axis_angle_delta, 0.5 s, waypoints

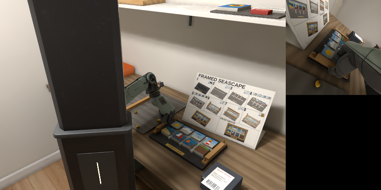R 252 -319 47, 2 0 -100, -79 -61 -2, 8, tips 19 37 149, 21 73 150, 8 54 76, -14 52 67. Base. Camera -776 -137 782, 88 -5 -47, -7 -100 -3

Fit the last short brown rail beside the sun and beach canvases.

position: 0.0 0.0 0.0; rotation: 0.28 0.70 0.66 0.7; gripper: 0.9; thumb: 0.0 -0.1 0.0; index: 0.0 0.1 0.0; middle: 0.0 0.0 0.0; ring: 0.0 0.0 0.0
base: 0.0 0.0 0.0
